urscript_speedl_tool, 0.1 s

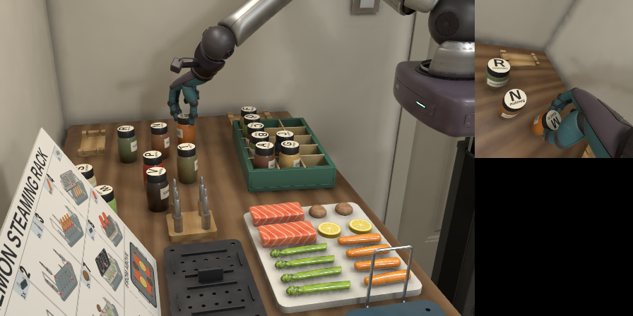R -132 468 1238, 0 100 0, -71 0 71, 34, tips 15 21 124, 24 70 125, 7 71 125, -10 40 63, -21 39 58. Base. Camera 1408, 0 43 90, 100 -1 0

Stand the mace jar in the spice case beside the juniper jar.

speedl(in_tool([-0.013, -0.014, -0.142, 0.00, 0.00, 0.00]), a=5)
rq_move(205)
set_thumb([0.000, 0.000, 0.000])
set_index([-0.001, -0.018, -0.006])
set_middle([0.000, 0.000, 0.000])
set_ring([0.000, 0.000, 0.000])
set_little([0.000, 0.010, -0.018])
set_base([0.000, 0.000, 0.00])
